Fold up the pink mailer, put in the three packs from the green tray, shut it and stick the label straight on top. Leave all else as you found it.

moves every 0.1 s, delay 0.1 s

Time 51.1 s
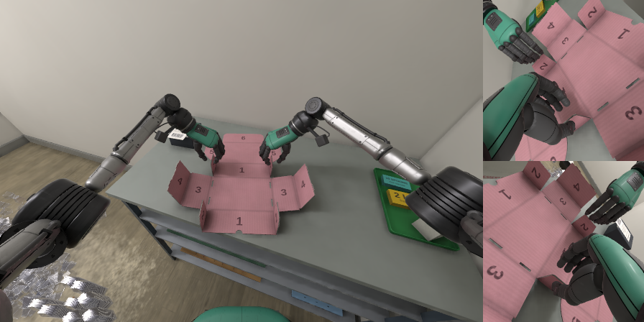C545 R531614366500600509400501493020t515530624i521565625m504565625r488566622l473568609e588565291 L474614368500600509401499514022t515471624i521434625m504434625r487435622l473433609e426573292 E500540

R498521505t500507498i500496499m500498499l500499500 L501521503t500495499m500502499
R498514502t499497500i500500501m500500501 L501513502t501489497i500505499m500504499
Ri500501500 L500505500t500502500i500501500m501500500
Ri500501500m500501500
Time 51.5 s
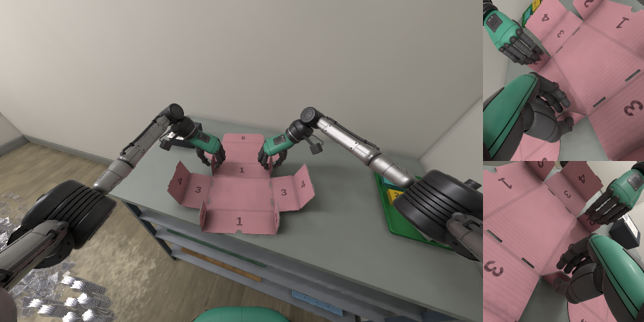C545 R531620367500600508400501493017t515531623i521564626m504564626r488565622l473567609e585567291 L474620369500600509401499514010t516463622i521438624m504437625r487435622l473433609e428574292 E500540

Rt500500501i500496500m500497500r500497500l500497500 Lt499505502i500500501m500501501r500504500l500503500
Rt500503501m500494500r500495500l500495500 Lt500499501i500503500m500504500r500506500l500506500
Ri500496500m500495500r500495500l500495500 Li500504500m500505500r500506499
Rt500505500i500494500m500494500r500495500l500495500 Lt500496500i500505500m500505500r500506499l500506500
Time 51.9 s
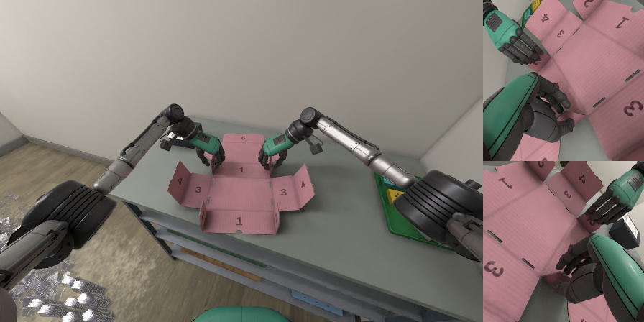C545 R531620367500600509400501493014t515532624i521561626m504561626r488562622l472563609e585567291 L474620369500600509401499514014t515468624i521438625m504439625r487440622l472437610e428574292 E500540

Rt500505500i500494500m500494500r500495500l500495500 Lt500496500m500505500r500506500l500506500
Rt500505500i500494500r500495500l500495500 Lt500496500i500504500m500505500l500506500
Rt500505500i500494500m500494500r500495500l500494500 Lt500496500i500505500m500505500r500505500l500506500
Rt500505500i500495500r500495500l500495500 Lt500496500i500505500m500505500
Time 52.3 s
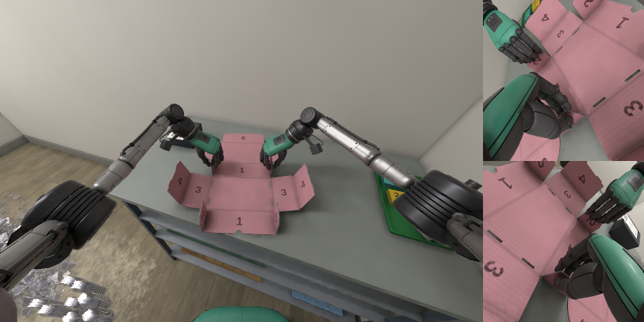C545 R531620367500600509400501493002t515537625i521554626m504553626r488555622l472557609e585567291 L474620369500600509401499514003t515463624i521444625m504445626r487447622l472445610e428574292 E500540

Rt501507498i500495498m500498499r500493500l500494500 Lt500496500i500505500m500504500
Rt503522490i499488494m501495496r500494500l500495500 Lt500494498i500503499m500502499r501503500l500503500
Rt505535481i498481490m501492494 Lt502479491i499510495m500505497
Rt505538478i498479489m501490494r501494497 Lt504466481i498517491m500509494
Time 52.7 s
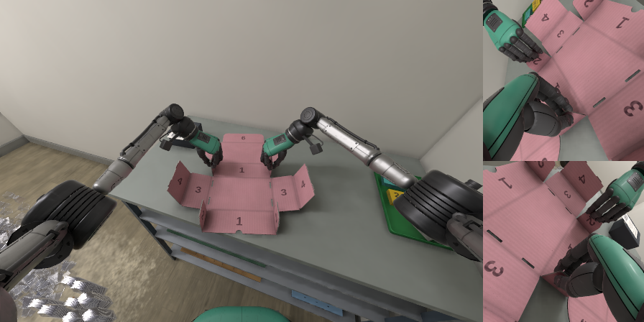C545 R531620367500600509400501493000t515539624i522553626m504552625r487550622l472551610e585567291 L474620369500600509401499514000t515462625i521446626m504448626r487449622l472448610e428574292 E500540

R500500500501500500500i497478489r502493496l501499500 L500500499501500500500t505463479i498520490m501510494r501506497
R500501496507500499500t505536480r502492496 L499501496507500500500m501511494l501501500
R500502491514500499500r501493497 L499503491514500499500
R500502487518500500500 L499503488518499499500i498521490
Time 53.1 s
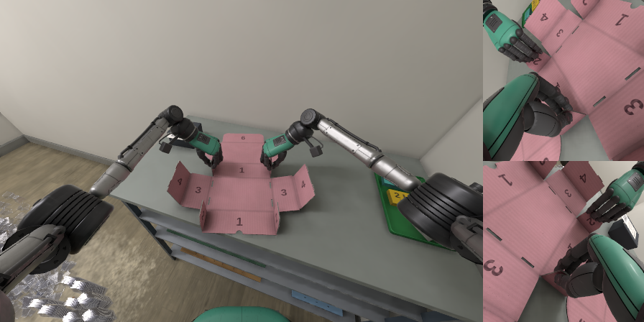C545 R530620366501598518400502493000t516541624i522553626m504552625r487550622l473549610e590569287 L474620367501598518401498514000t516459623i521447625m503448625r488450622l473450610e424578288 E500540

R500503486518500500500 L499503487519499499500
R500504487518500500500r502492496 L499504488518500499500
R500505487518500499500e526503476 L499505488518500499500
R500506487519500499500e524502476 L499506488519500500500e477512469
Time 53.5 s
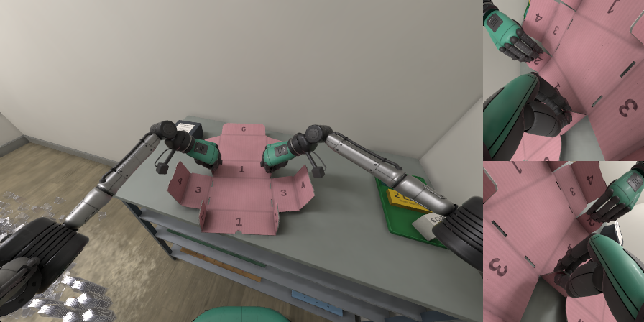C545 R530620363501592539400504494000t516541624i522553626m504552625r487549622l473549610e598571280 L474620364502592539401496514000t515459623i520447625m503448625r487449622l473450610e416584279 E500540

R500507486518500499500 L499507487519499500500
R500509485518500500500 L499508487519500499500
R499509485517500500500 L499509487517500499500
R499508489511500500500 L499507491511500500500
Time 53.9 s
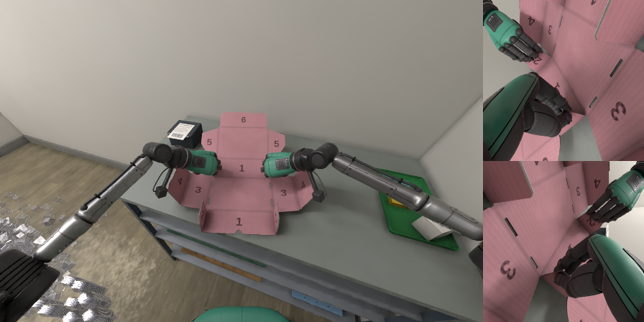C545 R530621358502577564400507496000t516540624i522553626m505551624r487549622l473549610e609573269 L474621360503577564401493512000t515459623i519447625m503448625r487449622l473450610e406589264 E500540

hold
hold
Rt504536480m500491496r502492496
hold
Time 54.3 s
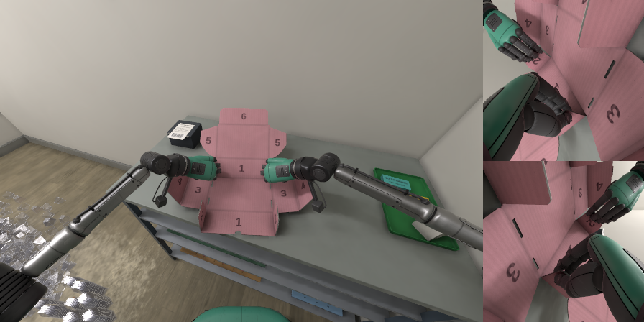C545 R530621357502574567400507496000t515540624i522553626m504551625r487549622l473549610e609573267 L474621359503574567401493512000t515459623i519447625m503448625r487450622l473450610e405589262 E500540

R500508494t503530484i497482491m500493497r502493496 L499507496t504471485i500517492m502509495
R500514486t502526488i497484493m501495498 L499513487t503476489i500514494m502508496r501505498
R500522480498500500500t502523490i498486494m501496498r501494497 L499521481498499500500t503479491i500512495m502507497r501504498
R501529481495500500500t502521492i499487495m501497499r501496498 L499529482496499500500t502480492i498510496m501505498
R501523490493501500500t504519493i502488495r501496498 L499522490493499500500t503482493r500503498
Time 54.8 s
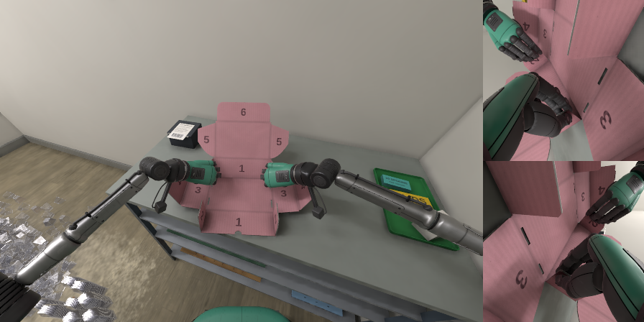C545 R530624353502573568400507496000t513540624i518553625m504551625r488549621l473549610e611574265 L474624355503574567401493512000t514460624i520447625m504448625r488450621l473450610e404590259 E500540

R501506501490501500500t504518493m500498499 L499505501491500500500t503483493i499509496m500504498r500502499
R501492509488501500500t504518493i499489495r500497499 L499491509488500500500t503483494m500504499
R502488512485500500500t504517493r500498499 L499487513486500501500t503484494i500508497
R502488513484500500500t504516494r501497498 L500487513484500501500m500504499
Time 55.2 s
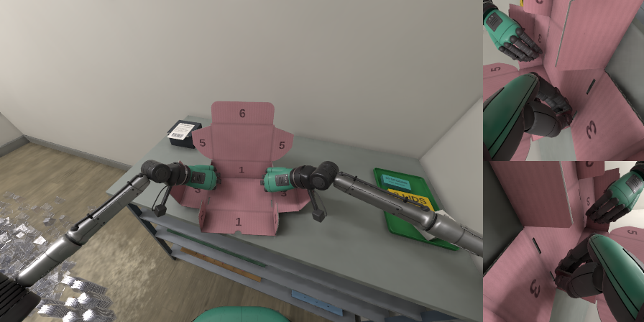C545 R530626351502582558400506495000t513539624i520553626m504552625r487549622l473549610e609573268 L473626353502582557401494512000t514460624i521447625m505448625r487449621l473450610e406589263 E500540

R501488514483500501500i500489496r501496498 L501488514483500501500t503485494
R500489514483501501500t504515495i500490496 L500489514483499500500i499508497
R500489514484500500500 L500489514484499500500
R500491511488500500500t502508497i500495498m500499499r500498499 L501491510488500500500t501493498i499504499m500502499r500502499
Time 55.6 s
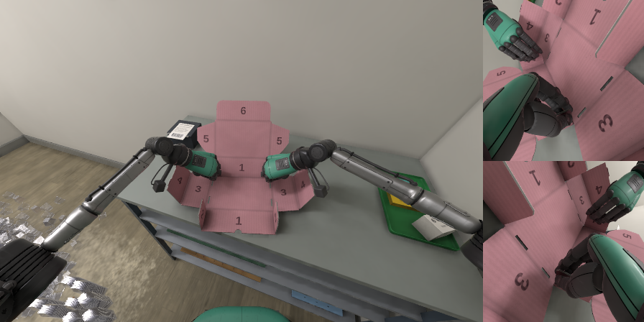C545 R530623355501592540400504494000t514539624i520553626m504552625r488550622l473549610e604572274 L473623357501592540401496513000t515460624i522447625m505448626r487449622l473450610e410586272 E500540

R500494506493500500500t500501500i499500500m500501500r501500500 L501494505t500499500i501500500m500501500r500501500
Rt500499500i500501500r500501500l500501500 L500498501498500500500t500501500i500499500m500499500r500499500l500499500
Rt500499500i500502500m500502500r500502500l500502500 Lt500501500i500498500m500498500r500498500l500498500
Rt500499499i500502500m500502500r500503500l500503500 Lt500501500i500497500m500497500r500497500l500497500
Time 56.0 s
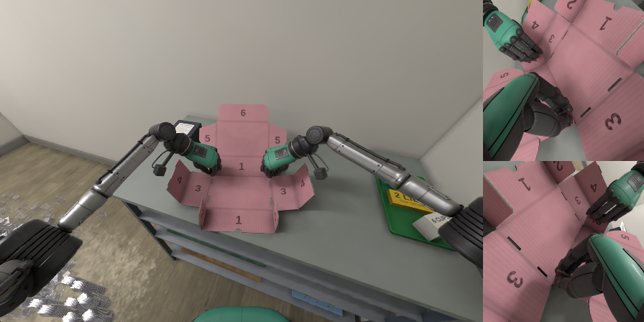C545 R530621357501596529400503493001t514537625i520554626m504553625r488550622l473550610e600570279 L474621359501596529401497514001t514462624i522446626m504447626r487449622l473450610e414583278 E500540

Rt500498499i500503500m500503500r500504500l500504500 Lt500502500i500497500m500497500r500496500l500496500
Rt501495500i500506500m500507500r500508500l500510500 Lt500505500i500495500m500493500r500491500l500493500
Rr500508500l500510500 Ll500490500
Rt501498501l500507500 Lt501503500
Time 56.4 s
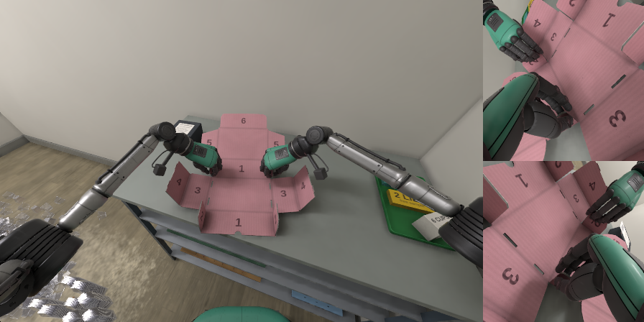C545 R530621357501596529400503493006t514535624i520557626m504556625r488555622l473554609e600570279 L474621359502596529401497514007t514464624i522442625m504443626r487444622l473445610e414583278 E500540

Ri501501500r500503500l500505500
Ll500498500
Lm500500499
hold
hold
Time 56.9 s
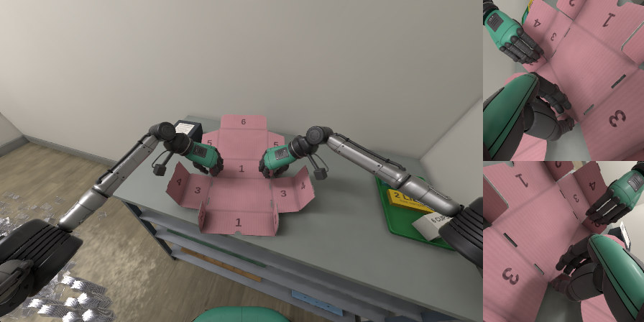C545 R530621357501596529400503494013t515533625i521561626m504561625r488561622l473564609e600570279 L474621359502596529401497514013t515467624i521440626m504439625r487439622l473437610e414583278 E500540

hold
R500479492503500500500t500495500i500505500m500504500r500505500l500504500 L500479492502500500500t500505500i500494500m500495500r500495500l500494500
R500460482505500500500t500494500i500506500m500505500r500506500l500505500 L500459482504500500500
R499457469506500500500m500505500e528483483 L499457469507500500500
R499473458506500500500 L498473458507500500500
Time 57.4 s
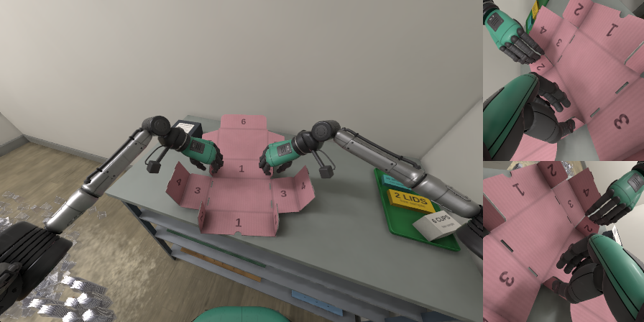C545 R530611353501594533400504494021t515529625i521565626m504565625r488566622l473567610e604568277 L474611355501594533401497513022t515471624i521435626m504435625r487434622l473432610e411582276 E500540

R499489449507500500500 L497490449507500500500
R499499444508500500500 L496499445508500500500
R499504440508500500500 L496505441508500499500
R499505441509500500500 L497506442509500499500
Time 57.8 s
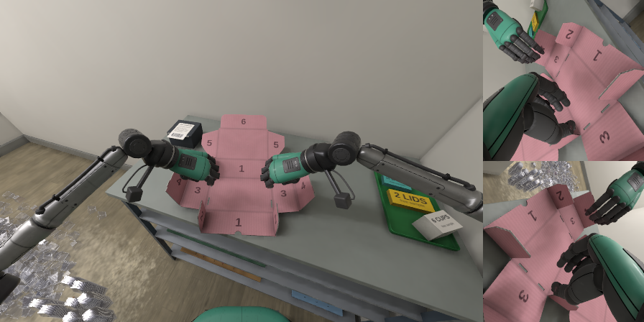C545 R530607330502589545400505495024t515527625i521566626m504566625r488567622l473569610e619562261 L472607332501589545401495513023t515472624i521434626m504434625r487434622l473431610e395582257 E500540

R499511452511500500500 L498511452511500499500
R498516466513499500500 L499516466513500500500
R499513482510499500500 L499513483510500500500
L500506494
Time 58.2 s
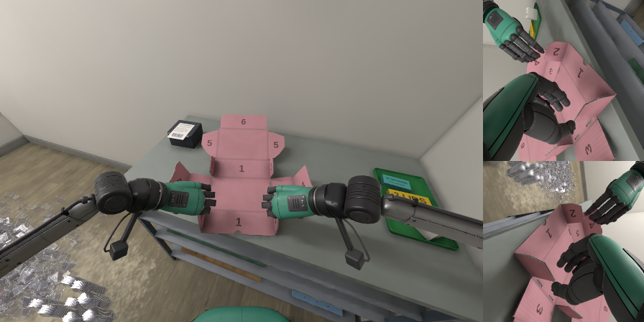C545 R529611316502581558400506495024t515527625i521567626m504566625r488567622l473569610e624559250 L472611318502581558401494512023t515472624i521434626m504434625r487434622l473431610e385576240 E500540

hold
hold
hold
hold
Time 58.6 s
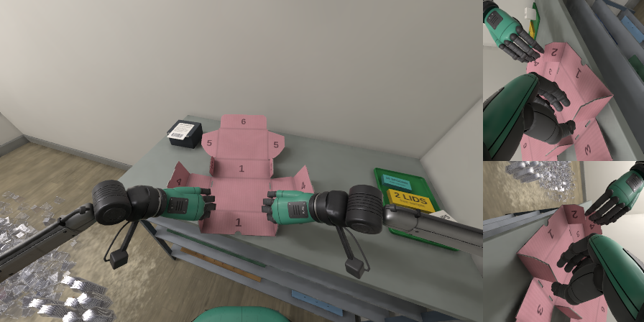C545 R529612316502581559400506495024t515527625i521567626m504566625r488567622l473569610e624559249 L472611318502581559401494512023t515472624i521434626m504434625r487434622l473431610e385576239 E500540

R499508504t500502500i500498500m500498500r500498500l500498500 L500508505t500498500i500502500m500502500r500502500l500502500
R498517509500501500500t501506499i500497500m500499500 L499517509500501500500t500495499i499503499m500501500
R498523513t500502500i500498500m500498500 L499523512t500499500i500502500
R498521512 L499521512
